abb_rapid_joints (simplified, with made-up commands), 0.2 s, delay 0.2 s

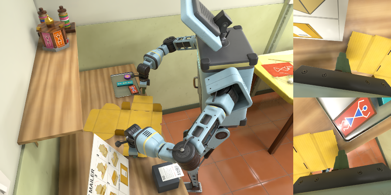R joints 71 40 -85 97 66 -79 58, 436 -201 39, 0 0 -100, 1 -100 0, 0. L joints 65 58 -77 97 69 -75 41, 429 351 38, 0 -1 -100, 3 -100 1, 0. Torso joints 506. Base. Camera 297 1010 1095, 7 -74 -67, -100 -9 0
T_ROB_R: MoveAbsJ [71.1,39.8,-84.5,96.9,66.0,-79.5,57.8], v10, fine, tool0;
T_ROB_R: g_MoveTo 0.0;
T_ROB_L: MoveAbsJ [64.7,57.6,-76.6,96.6,69.4,-75.1,40.9], v10, fine, tool0;
T_ROB_L: g_MoveTo 0.0;
Set_torso [505.6];
Set_base [0.0,0.0,0.0];

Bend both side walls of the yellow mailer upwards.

T_ROB_R: MoveAbsJ [69.1,37.9,-84.1,94.8,65.6,-77.2,57.2], v80, fine, tool0;
T_ROB_R: g_MoveTo 0.2;
T_ROB_L: MoveAbsJ [62.9,56.0,-76.5,95.5,68.9,-72.8,41.4], v80, fine, tool0;
T_ROB_L: g_MoveTo 0.5;
